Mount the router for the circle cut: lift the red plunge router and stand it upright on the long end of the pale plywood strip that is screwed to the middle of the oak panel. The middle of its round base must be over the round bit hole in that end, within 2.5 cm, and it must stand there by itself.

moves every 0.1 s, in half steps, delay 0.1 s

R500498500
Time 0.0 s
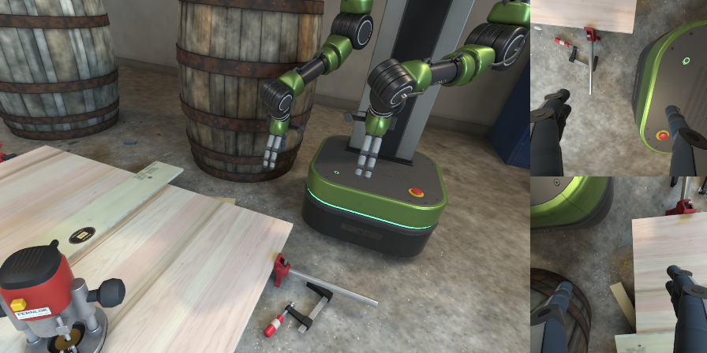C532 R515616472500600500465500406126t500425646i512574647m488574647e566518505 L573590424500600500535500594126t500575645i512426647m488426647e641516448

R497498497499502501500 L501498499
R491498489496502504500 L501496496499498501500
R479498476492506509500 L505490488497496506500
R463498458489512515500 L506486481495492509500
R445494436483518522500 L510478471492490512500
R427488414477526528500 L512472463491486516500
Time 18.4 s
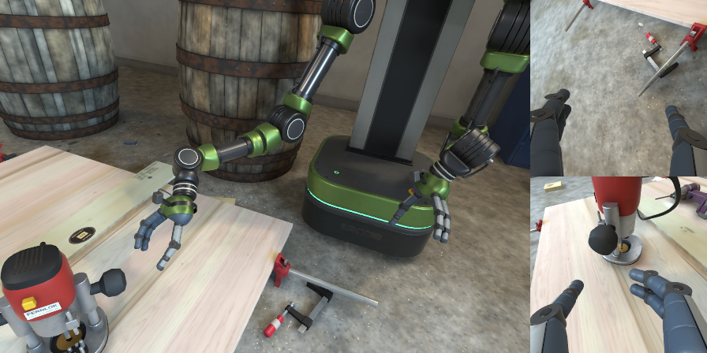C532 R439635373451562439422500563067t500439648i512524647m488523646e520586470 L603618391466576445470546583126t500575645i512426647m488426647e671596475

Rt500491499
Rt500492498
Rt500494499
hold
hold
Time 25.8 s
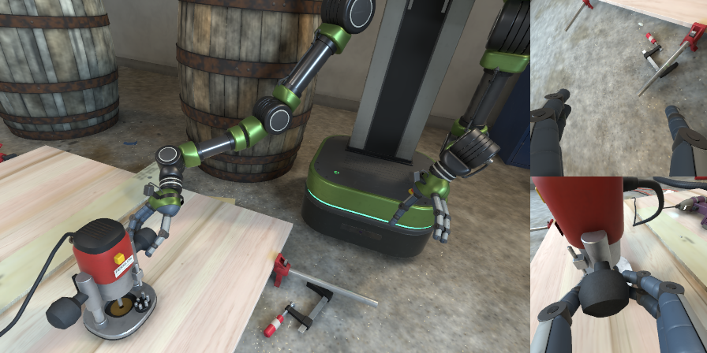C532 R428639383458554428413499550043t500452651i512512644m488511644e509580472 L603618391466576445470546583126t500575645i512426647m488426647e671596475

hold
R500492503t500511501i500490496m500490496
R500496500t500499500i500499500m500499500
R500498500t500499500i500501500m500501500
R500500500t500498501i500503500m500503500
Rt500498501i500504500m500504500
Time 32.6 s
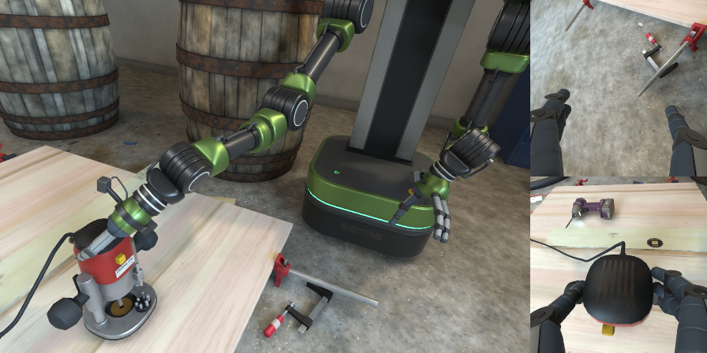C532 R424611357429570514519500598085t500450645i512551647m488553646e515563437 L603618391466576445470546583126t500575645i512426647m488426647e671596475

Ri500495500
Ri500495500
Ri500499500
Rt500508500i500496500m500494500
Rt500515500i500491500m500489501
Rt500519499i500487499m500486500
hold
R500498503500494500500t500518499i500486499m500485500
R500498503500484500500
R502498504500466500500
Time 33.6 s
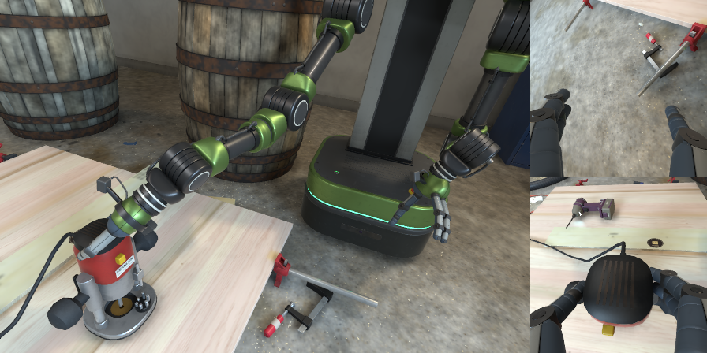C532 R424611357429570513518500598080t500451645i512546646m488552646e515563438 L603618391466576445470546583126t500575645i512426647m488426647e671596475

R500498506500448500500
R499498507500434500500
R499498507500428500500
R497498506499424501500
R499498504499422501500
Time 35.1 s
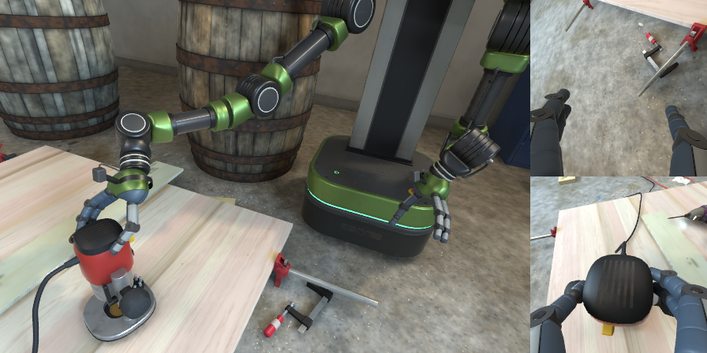C532 R423611357465569437413500549080t500451645i512546646m488551646e496559452 L603618391466576445470546583126t500575645i512426647m488426647e671596475

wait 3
Rt500513500i500490500m500489501
Rt500505500i500497500m500496500
R501496501t500499500i500501500m500501500
Rt500498500i500502500m500502500
Rt500497500i500503500m500503500
Rt500496500i500504500m500504500
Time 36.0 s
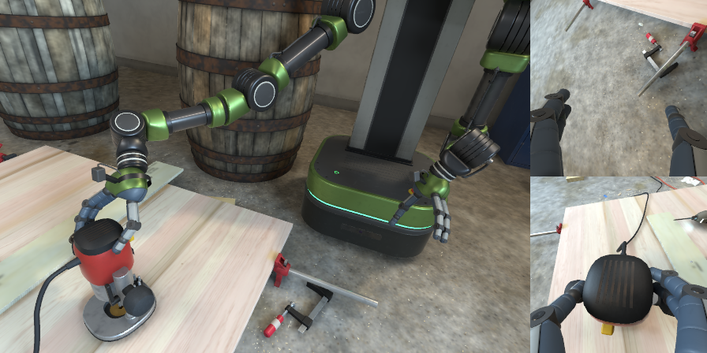C532 R423611357468569436411500545084t500449645i512548646m488553646e494556451 L603618391466576445470546583126t500575645i512426647m488426647e671596475

Rt500488500i500513500m500511500
Rt500486500i500516500m500512500
Rm500507500
Rt500495500
hold
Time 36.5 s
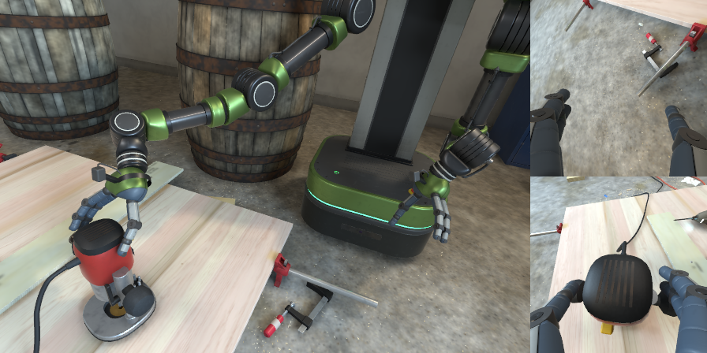C532 R423611357468569436410500544111t500435645i512563647m488565647e494556451 L603618391466576445470546583126t500575645i512426647m488426647e671596475

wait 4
R503496500500506500500
R503496500500514500500
R504498498500528500500
R504498498500544500500
R506498497500562500500
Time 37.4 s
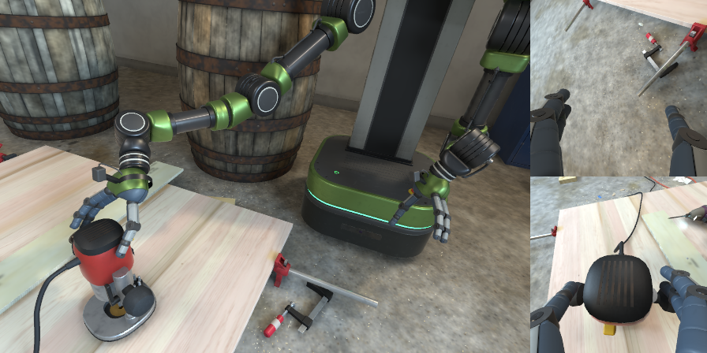C532 R423611357462570439415500552114t500434645i512565647m488565647e496559452 L603618391466576445470546583126t500575645i512426647m488426647e671596475

R506498497499578501500
R507496495499588501500
R507496495499594501500
R507494495499596501500
R507494493497596503500
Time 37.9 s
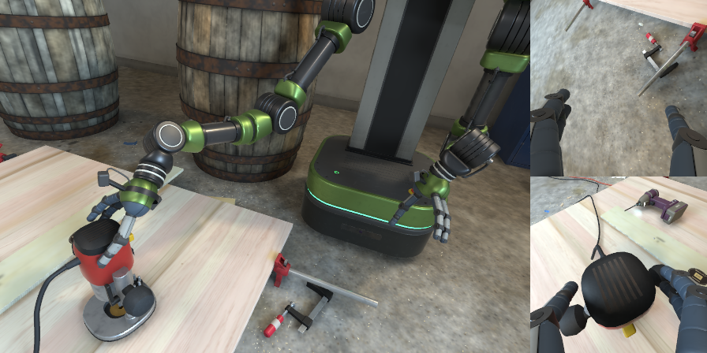C532 R423611357437571468454499589114t500434645i512565647m488565647e510572452 L603618391466576445470546583126t500575645i512426647m488426647e671596475

R505494491497592503500
R504492490497584503500
R504490490496568504500
R504492493497548503500
R503494497497528503500
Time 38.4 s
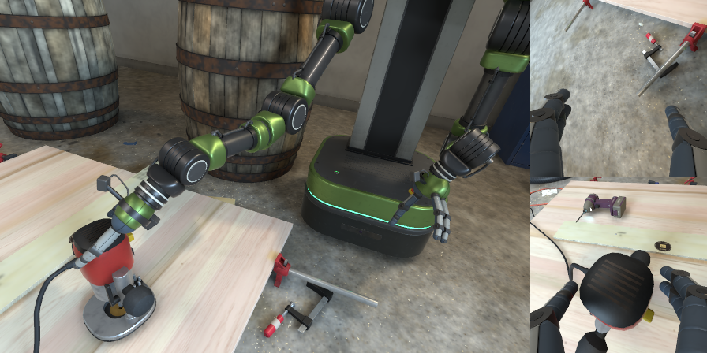C532 R424611357429570507509500600114t500434645i512565647m488565647e515567442 L603618391466576445470546583126t500575645i512426647m488426647e671596475

R500496500499514501500
hold
hold
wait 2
Rt500505500i500496500m500496500
Ri500495500m500495500
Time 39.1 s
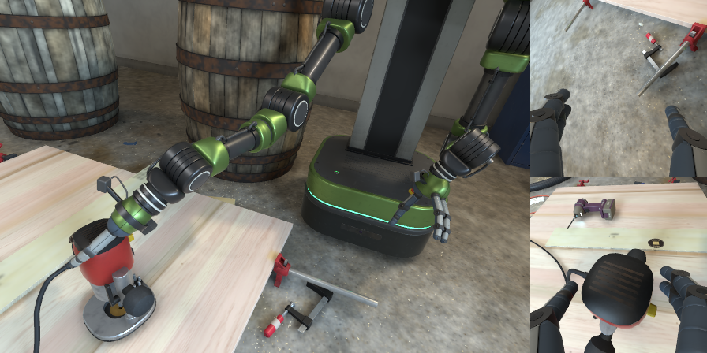C532 R424611357429569513518500598114t500434645i512565647m488565647e515563438 L603618391466576445470546583126t500575645i512426647m488426647e671596475

Rt500505500i500495500m500495500
Rt500505500i500495500m500495500
Rt500505500i500495500m500495500
Rt500505500i500495500m500495500
Rt500505500i500495500m500495500
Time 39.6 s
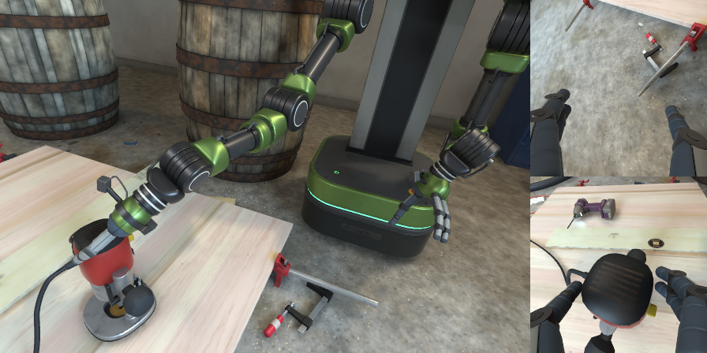C532 R424611357429569513518500598099t500442645i512557646m488557647e515563438 L603618391466576445470546583126t500575645i512426647m488426647e671596475

Rt500505500i500495500m500495500
Rt500505500i500495500m500495500
Rt500505500i500495500m500495500
Rt500505500i500495500m500499500
Rt500501500i500495500
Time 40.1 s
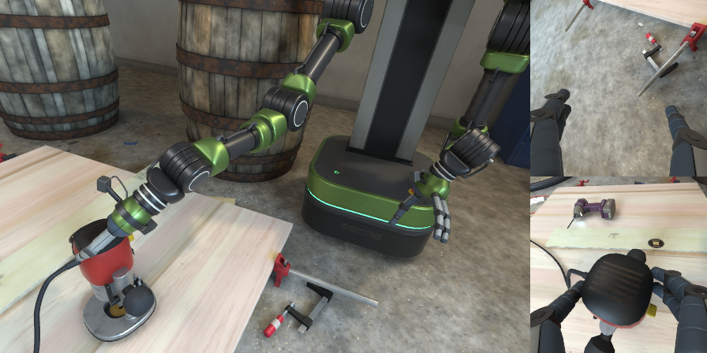C532 R424611357429569513518500598085t500449645i512550646m488552646e515563438 L603618391466576445470546583126t500575645i512426647m488426647e671596475

Ri500495500
Ri500495500
Ri500499500
Rt500507500i500496500m500495500
Rt500514500i500491500m500490501
Rt500518499i500487499m500486500
hold
R501498501500494500500t500518499i500486499m500485500
R501498501501484499500t500517499
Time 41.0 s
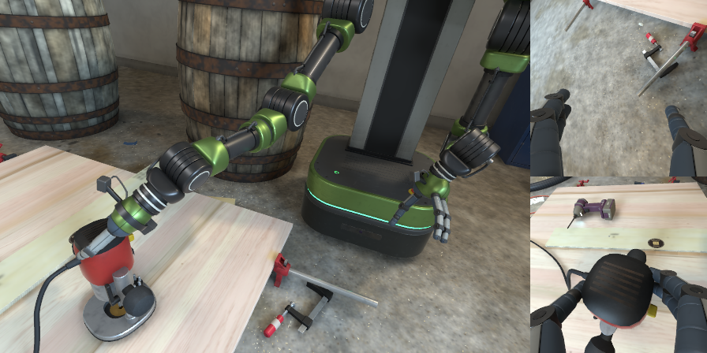C532 R424611357429569513518500598079t500452645i512545646m488551646e515563438 L603618391466576445470546583126t500575645i512426647m488426647e671596475

R502500504501464499500
R500500506500446500500
R500500508500432500500
R498500509500424500500
R499500507500420500500
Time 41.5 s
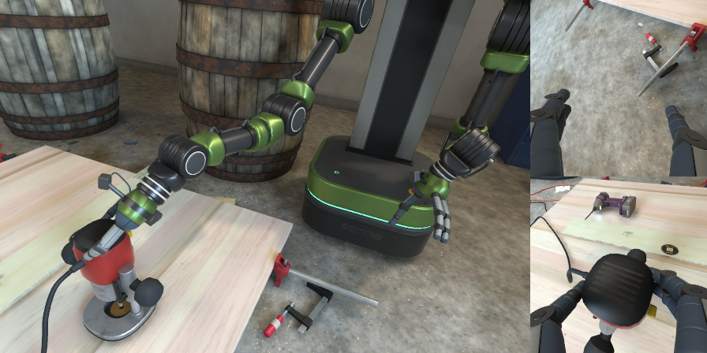C532 R424611357429570493491500600079t500451645i512545646m488550646e516570445 L603618391466576445470546583126t500575645i512426647m488426647e671596475

R497500506499420501500
R497500506499418501500
R496498504499418501500
R496498504497418500500
R497498503499420499500
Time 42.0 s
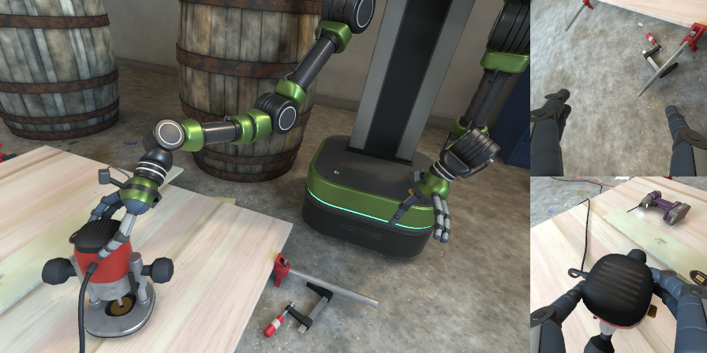C532 R423611357442570459442500581079t500452645i512545646m488551646e510572453 L603618391466576445470546583126t500575645i512426647m488426647e671596475

R497498503499424499500
R497498503499432499500
R497498503499446499500
R500498503499462499500
hold
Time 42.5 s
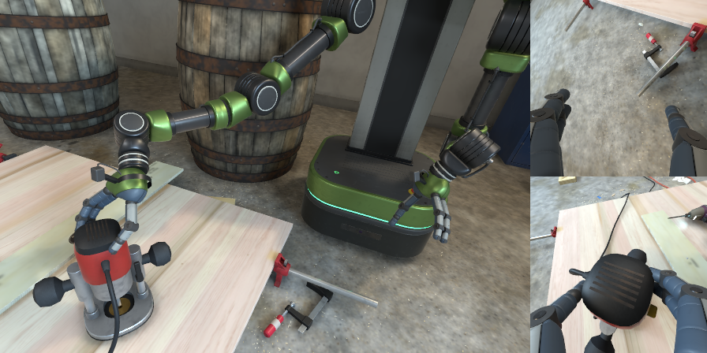C532 R423611357466569437412500548079t500452645i512545646m488551646e496559452 L603618391466576445470546583126t500575645i512426647m488426647e671596475

R504498501500488500500
hold
hold
hold
hold
Rt500509500i500493500m500493500
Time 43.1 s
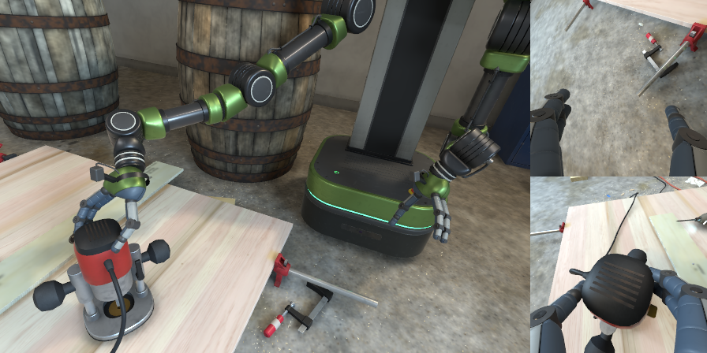C532 R423611357470569435409500542079t500452645i512545646m488551646e492552451 L603618391466576445470546583126t500575645i512426647m488426647e671596475

R504496501t500501500i500500501m500500501
Rt500498500i500501500m500501500
Rt500497500i500502500m500502500
R501496501t500496500i500503500m500503500
Rt500492500i500510500m500507500
Rt500485500i500517499m500516500
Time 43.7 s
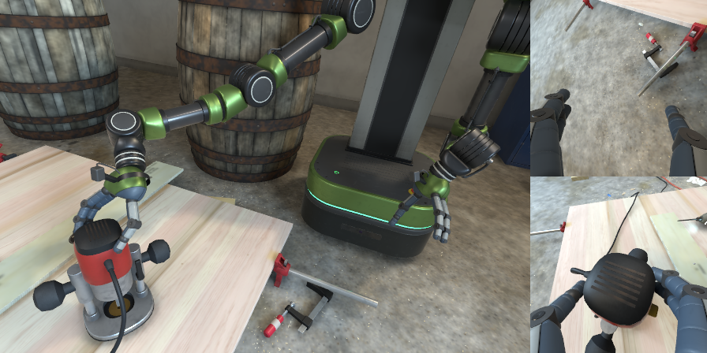C532 R423611357470570435409500541087t500448645i512550647m488555646e492553451 L603618391466576445470546583126t500575645i512426647m488426647e671596475

Rt500480500i500524499m500517500
Rt500483500i500514500m500510500
Ri500509500m500506500
Rm500502500
Ri500502500
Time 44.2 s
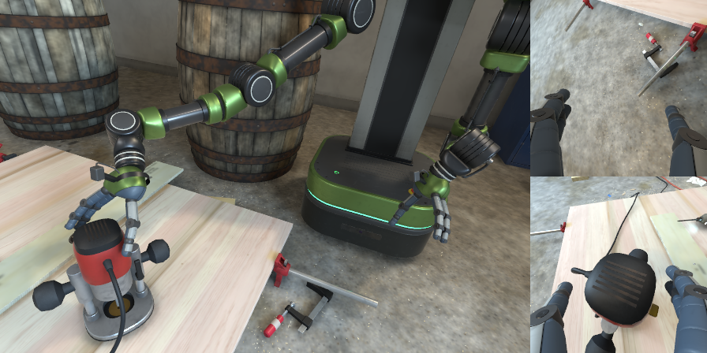C532 R423610357471570434409500541126t500426645i512572647m488572647e492552451 L603618391466576445470546583126t500575645i512426647m488426647e671596475

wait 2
R503498503500504500500
R506498508497508503500
R512496516495518506500
R522492526489532509500
R536490532487544515500
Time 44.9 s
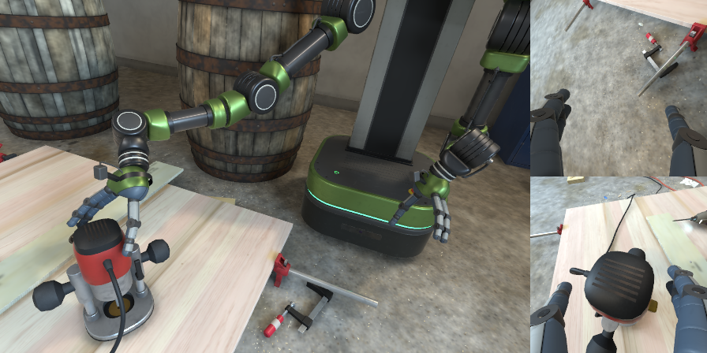C532 R424610359466568435411499546126t500425645i512574646m488574646e495558453 L603618391466576445470546583126t500575645i512426647m488426647e671596475

R554490536484558521500
R570494534483566525500
R576506526483568528500
R576522518484560526500
R564540510488546522500
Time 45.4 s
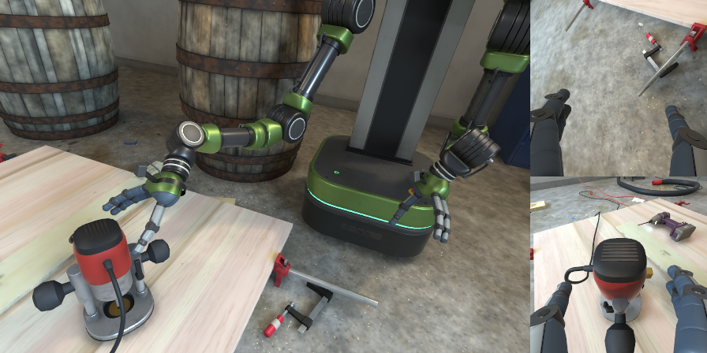C532 R434611365434556450437495577126t500425645i512574646m488574646e520584464 L603618391466576445470546583126t500575645i512426647m488426647e671596475

R548550506491530516500
R530548503
R516538504499508504500
hold
hold
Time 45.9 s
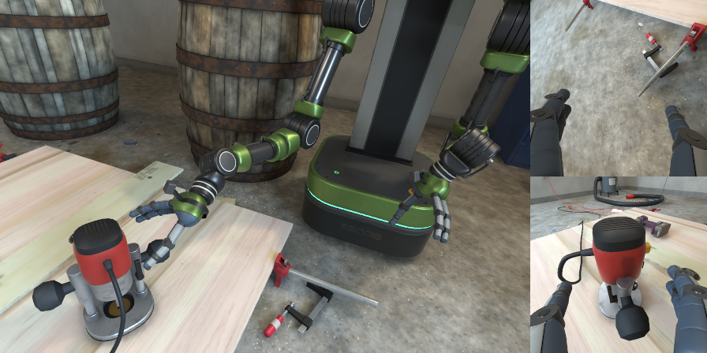C532 R441619366422548460452494587126t500425645i512574646m488574646e532590469 L603618391466576445470546583126t500575645i512426647m488426647e671596475

hold
hold
hold
R484512491499500501500t500505500i500495500m500495500
R465524482
R443542470t500505500i500495500m500495500
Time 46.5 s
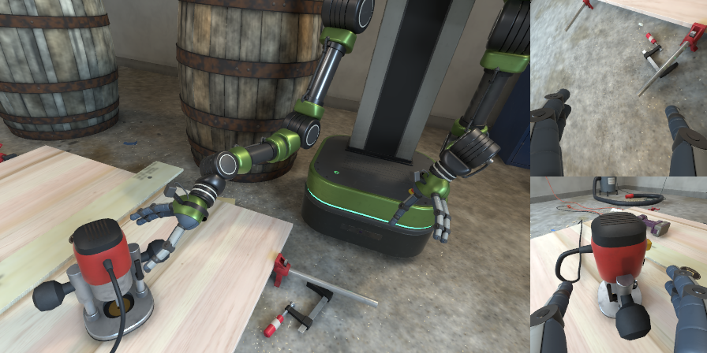C532 R440621366421547461452493588126t500428646i512571647m488571647e532590469 L603618391466576445470546583126t500575645i512426647m488426647e671596475

R430550464499502501500t500506501i500496501m500496501
R428552464t500501500i500499500m500499500
R433546469
R449534478
R464524486
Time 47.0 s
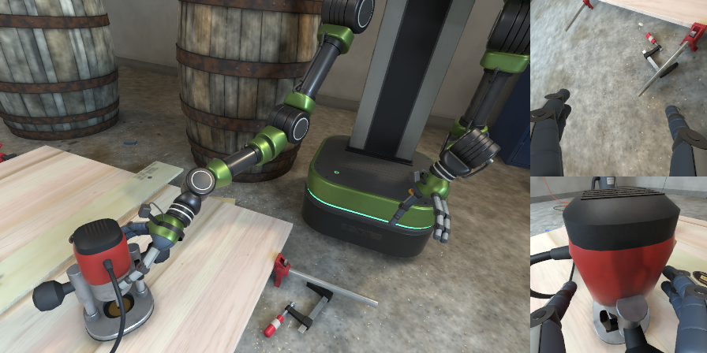C532 R428630359421546461453494588118t500432646i512567647m488567647e521581458 L603618391466576445470546583126t500575645i512426647m488426647e671596475

Rm500501500
hold
hold
R500498500
hold
hold
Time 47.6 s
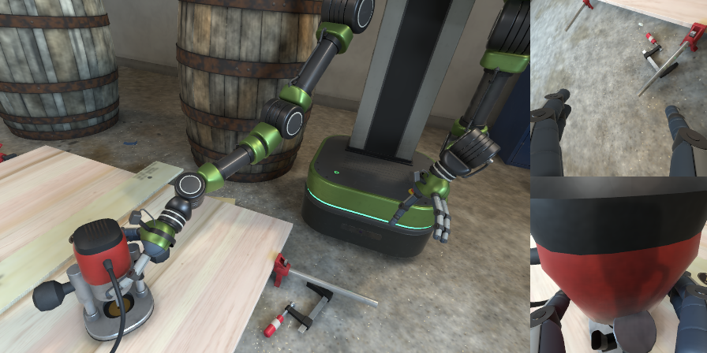C532 R424633357421547461453494588120t500431646i512568647m488568647e515576454 L603618391466576445470546583126t500575645i512426647m488426647e671596475

Rt500504500i500496500m500496500
hold
Rt500504500i500496500m500496500
Rt500504500i500496500m500496500
Rt500504500i500496500m500496500
Rt500504500i500496500m500496500
Rt500504500i500496500m500496500
Rt500504500i500496500m500496500
Rt500504500i500496500m500496500
Rt500504500i500496500m500496500
Rt500504500i500496500m500496500
Rt500504500i500495500m500496500
Rt500504500i500501500m500496500
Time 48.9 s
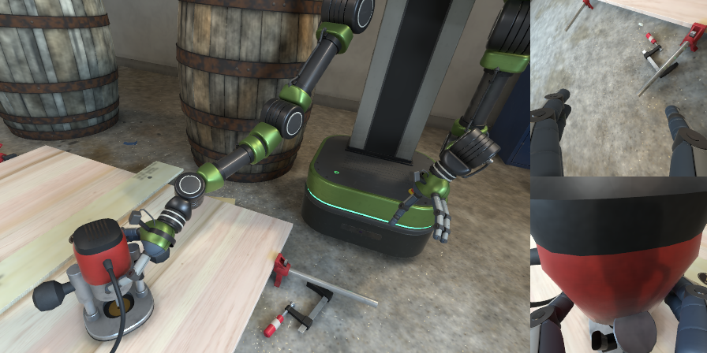C532 R424633357421547461453494588092t500446646i512555647m488554647e515576454 L603618391466576445470546583126t500575645i512426647m488426647e671596475

Rt500504500i500501500m500496500
Rt500504500m500496500
Rt500504500m500496500
Rt500499500m500495500
Rm500495500
Rm500500499
Rt500510500i500493501m500494500
Rt500520499i500485501m500487500
Rt500527496i500479500m500480499
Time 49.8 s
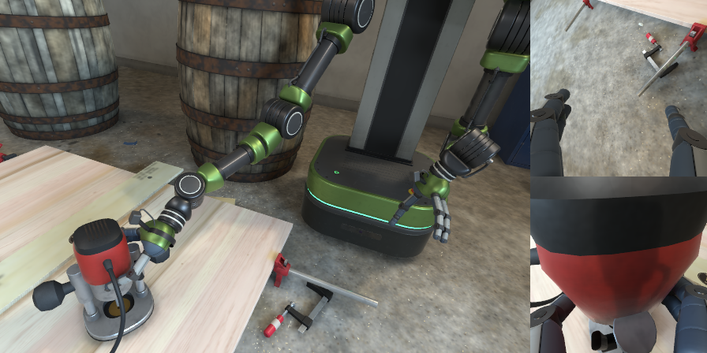C532 R424633357421547461453494588083t500451646i512555647m488547646e515576454 L603618391466576445470546583126t500575645i512426647m488426647e671596475

hold
Rt500525496i500477499m500478498
Ri500476499
Rm500477498
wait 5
R501494501
hold
hold
hold
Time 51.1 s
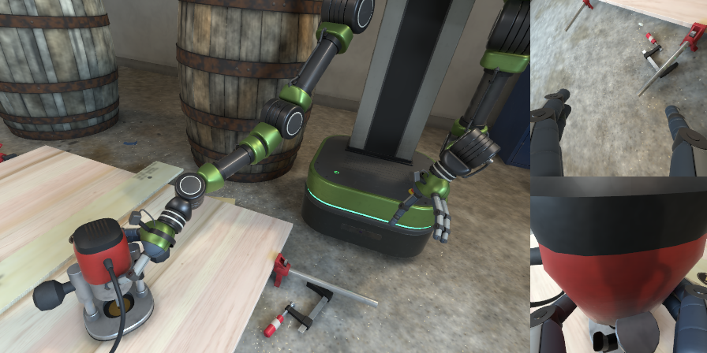C532 R424633357420547462454493588080t500454645i512554647m488547647e515576454 L603618391466576445470546583126t500575645i512426647m488426647e671596475

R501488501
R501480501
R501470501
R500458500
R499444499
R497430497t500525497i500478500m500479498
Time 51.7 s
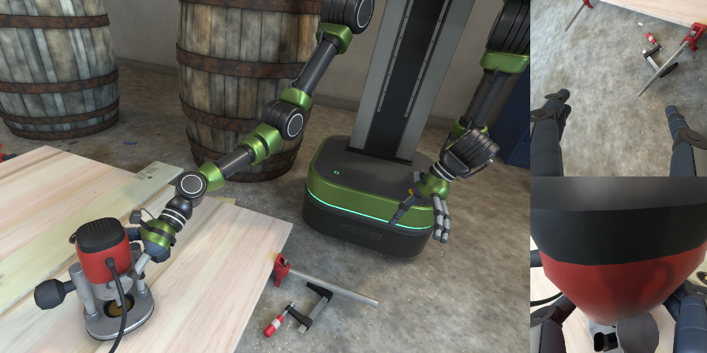C532 R424633358421548462453493588080t500453645i512554647m488547647e516577455 L603618391466577445470546583126t500575645i512426647m488426647e671597475

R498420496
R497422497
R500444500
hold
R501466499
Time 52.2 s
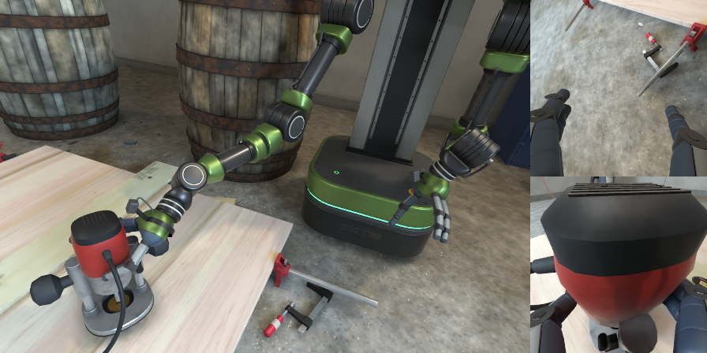C532 R424626358421548462453494588084t500451645i512554647m488550647e518579456 L603618391466577445470546583126t500575645i512426647m488426647e671596475

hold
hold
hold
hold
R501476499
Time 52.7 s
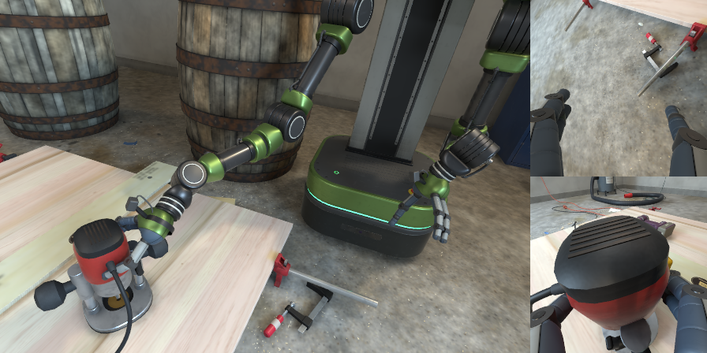C532 R424625358421548461453494588086t500449645i512552648m488553647e518579457 L603618391466577445470546583126t500575645i512426647m488426647e671596475

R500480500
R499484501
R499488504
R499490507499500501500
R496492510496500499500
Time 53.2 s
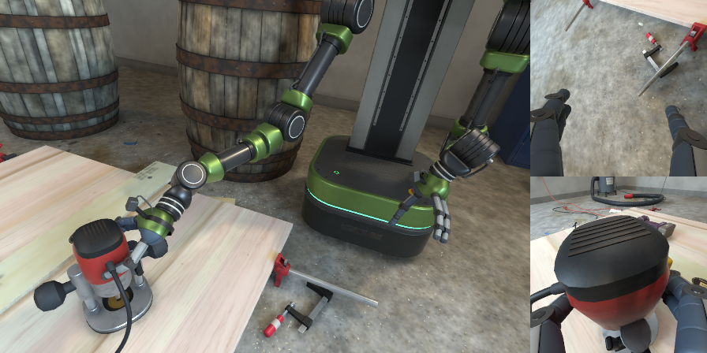C532 R423625358421547461453494588086t500449645i512552648m488553647e518579457 L603618391466577445470546583126t500575645i512426647m488426647e671596475

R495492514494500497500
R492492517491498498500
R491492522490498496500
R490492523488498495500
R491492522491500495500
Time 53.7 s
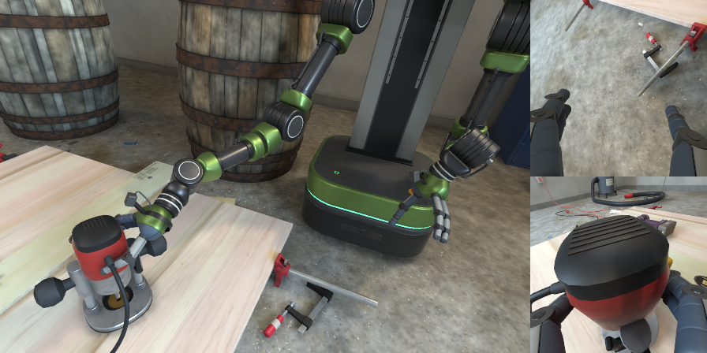C532 R422625361422547458453501588086t500449645i512552648m488553647e517580458 L603618391466577445470546583126t500575645i512426647m488426647e671596475

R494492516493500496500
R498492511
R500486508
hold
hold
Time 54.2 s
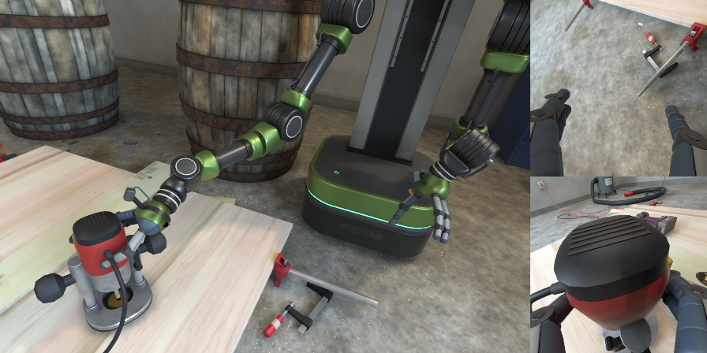C532 R421625363424547456453506588086t500449645i512552648m488553647e517581461 L603618391466577445470546583126t500575645i512426647m488426647e671596475

R501486501
hold
R500492500t500523498i500485499m500480499
R500496500t500508500i500495500m500493500
R500498500t500499500i500501500m500501500
R501500501t500498500i500502500m500502500
R501502501t500497500i500503500m500503500
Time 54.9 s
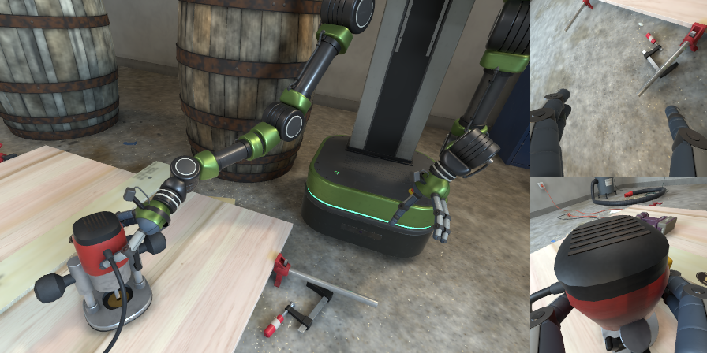C532 R420625363423547456453506588088t500448645i512552648m488554647e517580461 L603618391466576445470546583126t500575645i512426647m488426647e671596475

Rt500497500i500505500m500504500
Rt500487500i500514499m500510500
Rt500487500i500517498m500508500
Rt500492500i500515498
R501504501501498501500i500504499
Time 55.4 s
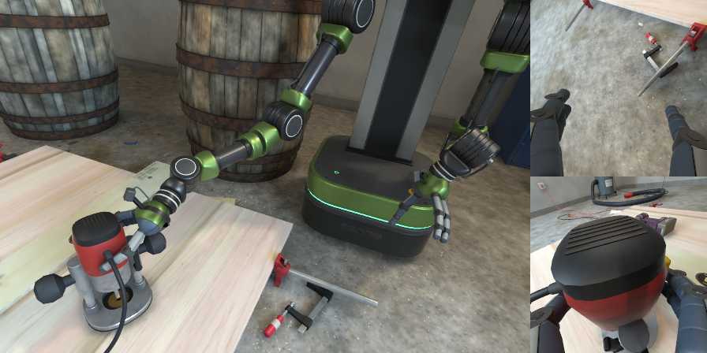C532 R420625363423547456453506588110t500436645i512564647m488563647e517580460 L603618391466576445470546583126t500575645i512426647m488426647e671596475

R503506500503498503500i500496500
R501512501505496507500t500501500i500494500
R503518500508496510500i500496500
R500524500509494514500
R500528500509494517500
